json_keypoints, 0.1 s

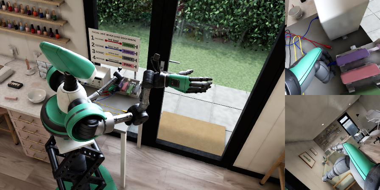R 484 -398 706, 100 0 -5, 1 -98 22, 96, tips 15 -12 123, 21 106 124, 4 106 125, -13 107 122, -28 104 102. L 437 391 35, 42 -1 -91, 72 -60 34, 0, tips 15 -37 105, 19 -57 107, 7 -45 62, -11 -43 56, -22 -42 51. Base. Camera -165 -1000 1294, 40 65 -65, 88 -48 6
{"right": {"points": [363.9, -398.2, 711.3, 483.1, -341.4, 692.9, 484.5, -454.7, 718.1], "thumb": [14.9, -12.0, 123.1], "index": [21.1, 105.6, 124.2], "middle": [3.9, 106.3, 125.3], "ring": [-12.5, 106.7, 121.6], "little": [-28.1, 104.4, 102.2]}, "left": {"points": [387.1, 392.7, 143.6, 444.7, 385.4, 38.0, 430.2, 397.4, 31.2], "thumb": [15.2, -36.6, 104.9], "index": [18.5, -57.2, 107.1], "middle": [6.5, -45.3, 62.1], "ring": [-10.6, -43.0, 56.0], "little": [-22.5, -42.2, 50.7]}, "base": [0.0, 0.0, 0.000]}

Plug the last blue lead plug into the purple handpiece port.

{"right": {"points": [366.4, -395.7, 711.3, 485.5, -338.9, 692.7, 486.9, -452.1, 718.1]}, "left": {"points": [389.7, 396.5, 143.2, 447.3, 389.8, 37.7, 433.3, 402.4, 31.1], "thumb": [18.2, -49.6, 97.9], "index": [21.5, -43.2, 99.1], "middle": [6.5, -45.3, 62.2], "ring": [-10.8, -43.0, 56.0], "little": [-22.1, -42.2, 50.6]}}
